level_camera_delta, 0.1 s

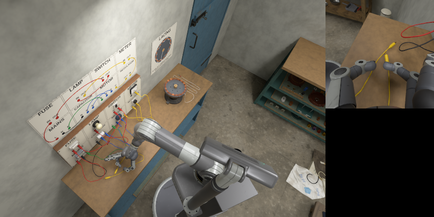R -177 1517 441, -44 64 -63, -87 -14 47, 16, tips 0 -21 157, 30 123 159, 0 19 160, -30 123 158. Base. Camera 2381, 6 85 53, 100 -7 0

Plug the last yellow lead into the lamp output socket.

R487505499500500500501t500500500i500502498m500500500r500502498
